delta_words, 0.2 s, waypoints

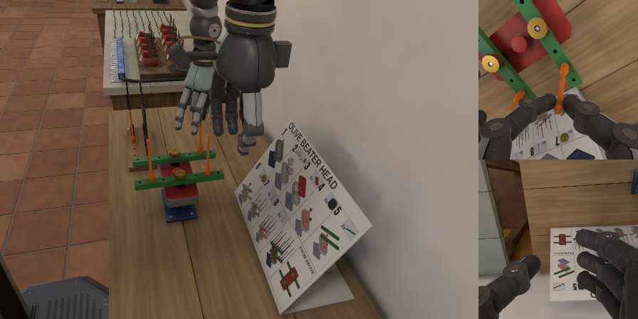R 20 269 431, -1 100 1, -30 -1 95, 34, tips 0 -26 145, 23 25 147, 0 26 147, -23 25 147. L -70 476 838, -4 100 -7, 38 8 92, 4, tips 0 13 145, 23 -78 145, 0 -9 147, -23 -78 145. Base. Camera 746, 4 59 81, 100 -8 0

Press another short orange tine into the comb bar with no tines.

R right 0 tipaway 0 open 1t500500500i500501500m500500500r500499500 L down 16 away 1 tipaway 1 tipright 1 open 2t500502500i500500500m500498500r500499499 B500500500
